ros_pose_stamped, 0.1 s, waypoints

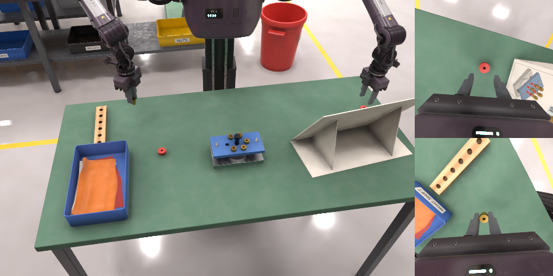R 255 -361 1010, 0 0 -100, -89 46 0, 19. L 206 606 935, 0 0 -100, 96 28 0, 46. Base. Camera 1329 -87 1872, -70 1 -72, 3 100 -1
right_pose: {position: {x: 0.2547, y: -0.3605, z: 1.0099}, orientation: {x: -0.522, y: 0.853, z: -0.001, w: 0.001}}
right_gripper: {position: 0.0193}
left_pose: {position: {x: 0.2061, y: 0.6057, z: 0.9349}, orientation: {x: -0.601, y: -0.799, z: 0.002, w: 0.000}}
left_gripper: {position: 0.0456}
base: {forward: 0.0000, left: 0.0000, turn_left: 0.000}

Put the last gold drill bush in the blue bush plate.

right_pose: {position: {x: 0.2973, y: -0.2818, z: 1.0099}, orientation: {x: -0.553, y: 0.833, z: 0.002, w: 0.001}}
right_gripper: {position: 0.0003}
left_pose: {position: {x: 0.2056, y: 0.6058, z: 0.9350}, orientation: {x: -0.601, y: -0.799, z: 0.002, w: 0.000}}
base: {forward: 0.0003, left: 0.0001, turn_left: 0.000}
